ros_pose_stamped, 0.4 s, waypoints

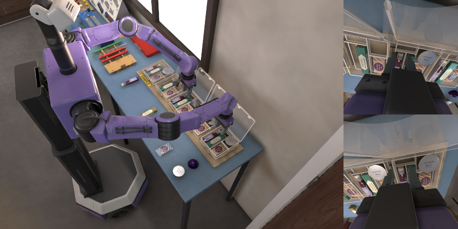R 647 -275 55, 1 0 -100, 21 -98 0, 40. L 584 11 56, 0 0 -100, 21 -98 0, 28. Base. Camera 164 -866 1186, 20 55 -81, 93 -36 -1
right_pose: {position: {x: 0.6474, y: -0.2755, z: 0.0552}, orientation: {x: 0.994, y: 0.107, z: 0.003, w: 0.002}}
right_gripper: {position: 0.0404}
left_pose: {position: {x: 0.5844, y: 0.0105, z: 0.0557}, orientation: {x: -0.994, y: -0.108, z: -0.003, w: 0.001}}
left_gripper: {position: 0.0284}
base: {forward: 0.0000, left: 0.0000, turn_left: 0.000}

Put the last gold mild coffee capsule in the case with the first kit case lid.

right_pose: {position: {x: 0.6392, y: -0.2798, z: 0.0697}, orientation: {x: 0.994, y: 0.109, z: 0.003, w: -0.001}}
left_pose: {position: {x: 0.5783, y: 0.0160, z: 0.0751}, orientation: {x: -0.995, y: -0.102, z: -0.002, w: 0.003}}
base: {forward: -0.0001, left: 0.0000, turn_left: 0.000}
